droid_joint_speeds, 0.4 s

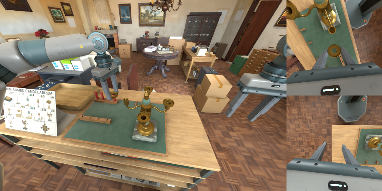R joints 133 70 -107 126 115 -101 70, 418 -376 1148, 0 0 -100, 24 97 0, 66. L joints 111 40 -92 106 -72 94 -43, 564 191 1127, 1 -3 -100, -94 33 -2, 55. Torso joints 705. Base. Camera 142 3 1444, 80 3 -60, 4 -100 0

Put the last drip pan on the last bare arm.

[0.00, 0.00, 0.00, 0.00, 0.00, 0.00, 0.00, 0.48, 0.02, -0.26, 0.09, 0.03, 0.08, -0.01, 0.00, 0.63, 0.000, 0.000, 0.000, 0.000]
